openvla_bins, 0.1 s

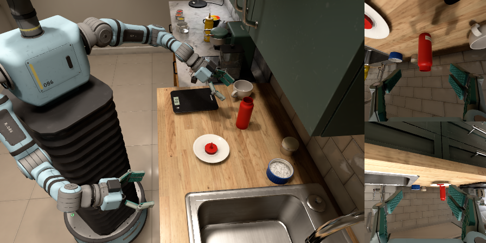R -120 223 823, 82 5 57, -40 -65 65, 100. L 184 -130 1044, 76 62 19, 37 -66 66, 104. Camera 1730, 0 -71 -71

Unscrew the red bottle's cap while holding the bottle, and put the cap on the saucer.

done
